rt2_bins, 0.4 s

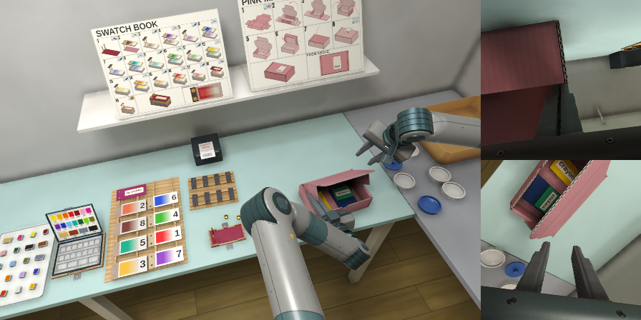R 658 -218 1014, 43 -2 -90, 78 51 36, 36. L 669 -47 865, 97 -4 -23, 4 100 0, 2. Base. Camera 157 335 1763, 64 -17 -75, -33 -94 -7

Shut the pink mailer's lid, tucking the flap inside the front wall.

0 130 171 123 147 150 79 183 128 128 128 128 128 128 255 128 128 128
